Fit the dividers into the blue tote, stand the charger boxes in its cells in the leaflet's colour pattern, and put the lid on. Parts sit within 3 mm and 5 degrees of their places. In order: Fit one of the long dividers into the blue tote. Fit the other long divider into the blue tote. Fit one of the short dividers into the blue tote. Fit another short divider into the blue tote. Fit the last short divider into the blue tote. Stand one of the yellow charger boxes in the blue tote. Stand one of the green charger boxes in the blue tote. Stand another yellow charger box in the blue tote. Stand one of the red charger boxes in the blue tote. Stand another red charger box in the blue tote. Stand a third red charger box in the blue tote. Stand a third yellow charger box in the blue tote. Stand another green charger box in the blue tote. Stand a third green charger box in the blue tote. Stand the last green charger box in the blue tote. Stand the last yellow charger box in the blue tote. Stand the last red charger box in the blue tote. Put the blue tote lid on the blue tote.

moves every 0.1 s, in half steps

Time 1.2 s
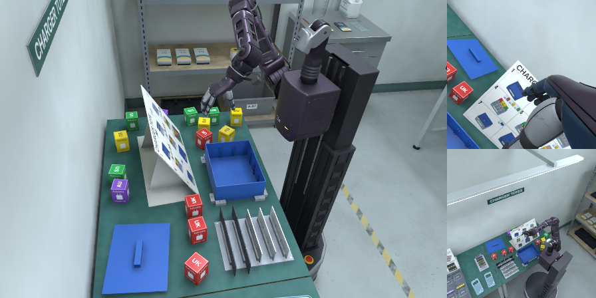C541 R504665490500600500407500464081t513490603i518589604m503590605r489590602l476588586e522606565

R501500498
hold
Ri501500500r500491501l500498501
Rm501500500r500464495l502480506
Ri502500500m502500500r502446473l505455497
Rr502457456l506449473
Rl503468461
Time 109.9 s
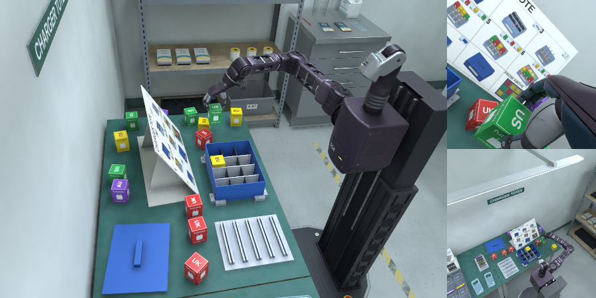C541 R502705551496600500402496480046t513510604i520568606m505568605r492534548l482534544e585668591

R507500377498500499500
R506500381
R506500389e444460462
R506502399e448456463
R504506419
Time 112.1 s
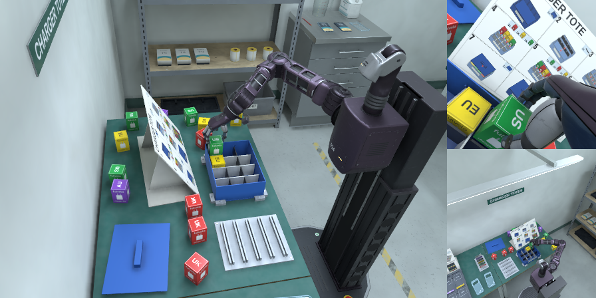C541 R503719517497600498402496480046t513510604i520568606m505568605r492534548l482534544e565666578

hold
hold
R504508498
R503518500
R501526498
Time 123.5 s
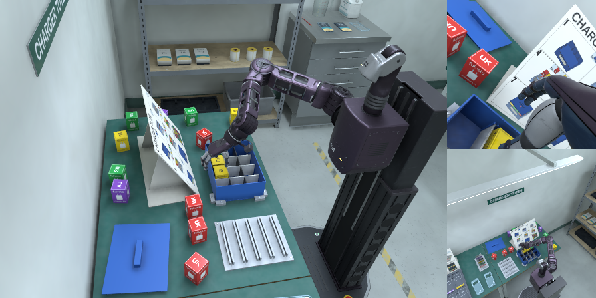C541 R504720480498600502402498479066t512501605i520579605m505579605r492534555l482533550e543660547

R440498398497492500500
R442498402498492503500
R448500411498494503500
R458502425499494502500
R467510440497496500500
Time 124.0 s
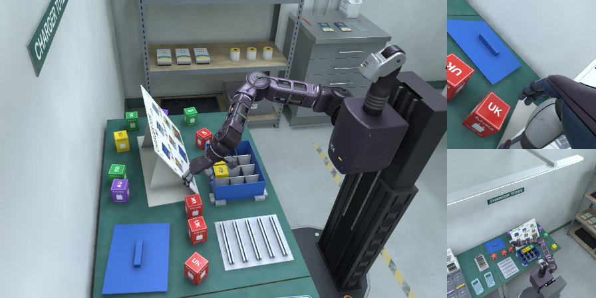C541 R489720455498600500404498473066t512500605i520579605m505579605r492534555l482533550e538662524

R479516460
R491520481499498502500
R497514493
hold
hold
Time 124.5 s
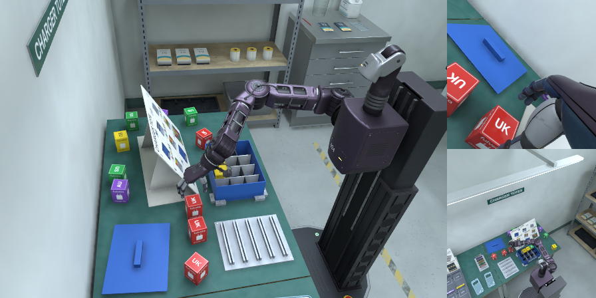C541 R485723450498600499404498471066t512500605i520579605m505579605r492534555l482533550e537666518

R503500500
hold
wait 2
R503506500
R503516500
R503530500e499510494
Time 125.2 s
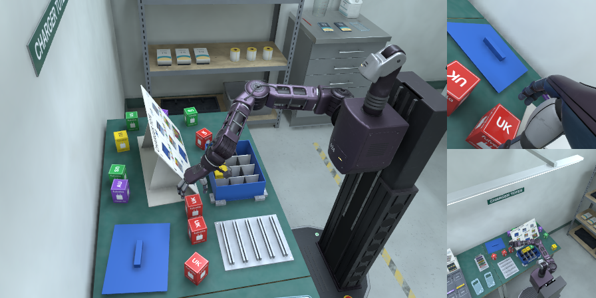C541 R486724450497600499404497471066t512500605i520579605m505579605r492534555l482533550e537667518

R501536498t500503500i500496500m500495500
R501536498
R503532500i500496500m500495500
R503520500t500503500i500496500m500495500
R504514498i500496500m500495500
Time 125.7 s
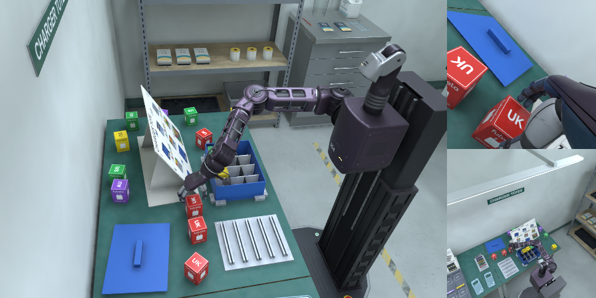C541 R486733450498600499404497471057t513503605i520574605m505573605r492534555l482533550e537670517

Rt500503500i500496500m500495500
Rt500503500i500495500m500498500
R501498498i500495500m500501500
Rt500503500i500495500
Ri500498500m500497500
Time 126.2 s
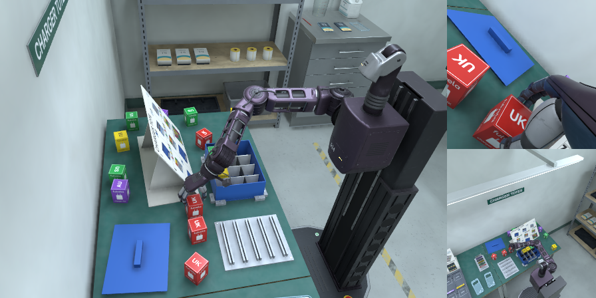C541 R486734450497600499404497471051t513506605i520568606m505571605r492534555l482533550e537671517

Rt501513499i499494499m500492498r500500498l500500498
Rt501522497i499490498m500488497
Rt501524496i499489498m500489497r500500497l501500498
Rt501525495i499487498m500487497l501501498
R503492500r500500498
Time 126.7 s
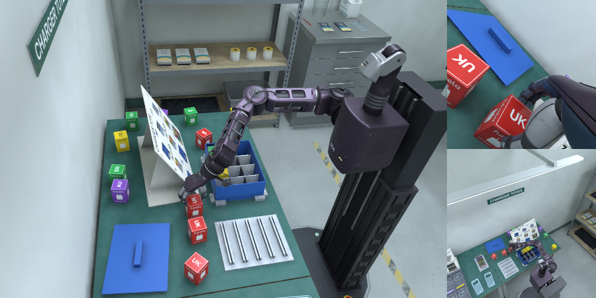C541 R486734450497600499404497471046t512509605i520567605m506567605r492534552l482533548e537671517

R503482500r500500498l500500498
R501464498t502524496r500500498l500500498
R503444500
R506420502r500500498l500500498e502454511
R511398505e506438519
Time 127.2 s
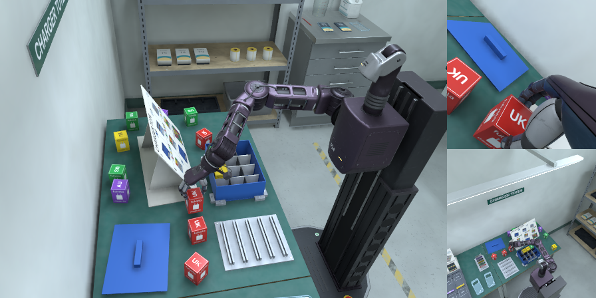C541 R486724450497600499404497471046t513508604i520567605m506567605r492533550l482534545e537665518

R525396520500502500500e508434533
R546414538501506498500t502525496m499488498r500501499l500501499e512444553
R564444558501508498500e514456569
R578472570502510497500e517468579
R581492573502510497500e520478578
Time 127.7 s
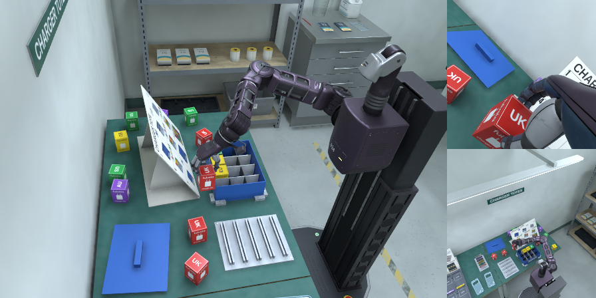C541 R498706461498600499403498476046t513508604i520567605m505567605r492534548l482534544e540652532

R574502565501508496500r500501499l500501499e522474565
R563510553501506496500e521474550
R546520538502506497500e514484535
R530526524
R513524509501502498500
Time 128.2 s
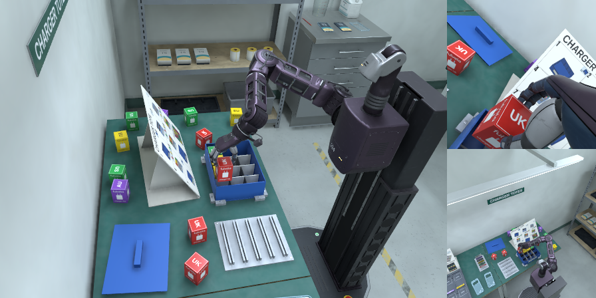C541 R511709473499600500402499481046t513508605i520567605m505567605r492535547l481535543e544648544

R506516502
hold
hold
hold
R502502497503500502500
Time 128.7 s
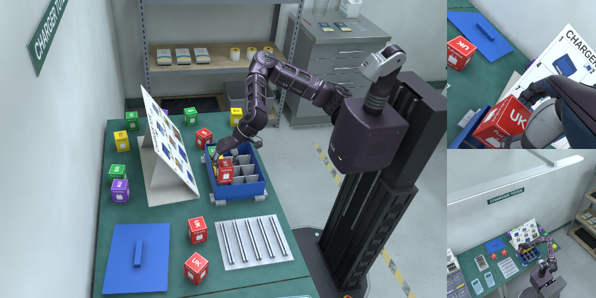C541 R512711474500600500402500482046t513508605i520567605m505567605r492535547l481535543e544650544

R502508494506498502500e499488484
R502520494e498486482
R502528497502500501500e497498488
R503532500e495512494
R503530500
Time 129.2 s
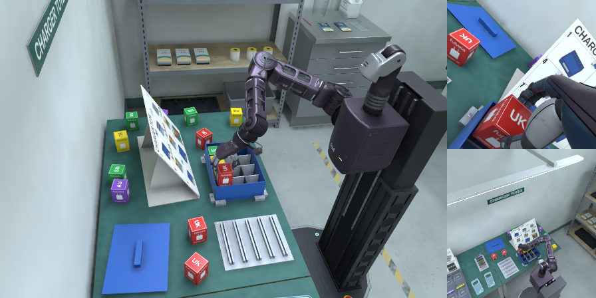C541 R512717474499600503402499481046t513508605i520567605m505567605r492535547l481535543e543649541

R501522498
R502516497
hold
hold
hold
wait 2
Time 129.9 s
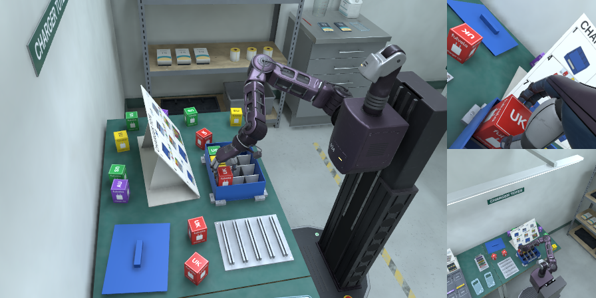C541 R512720473499600503402499481046t513508605i520567605m505567605r492535547l481535543e543652540

R501508498
R501518498
R503524500
R503524500t501519498i499490499m500491498r500501500
R503518500t500506500i500497500m500497500
